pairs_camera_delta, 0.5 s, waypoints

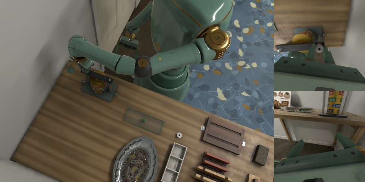R -70 -209 1513, -21 94 -27, -93 -27 -23, 110. L -260 -110 1229, -6 39 92, -78 -60 20, 26. Base. Camera 2083, 6 -39 -92

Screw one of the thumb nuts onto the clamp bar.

R: position x=-1 y=+0 z=+0 rotation rx=+0.1 ry=+0.2 rz=-0.1 | L: position x=-1 y=+1 z=+3 rotation rx=-3.9 ry=+24.2 rz=+57.8 grip=-6 | base forward=+0 left=+0 turn_left=+0.0
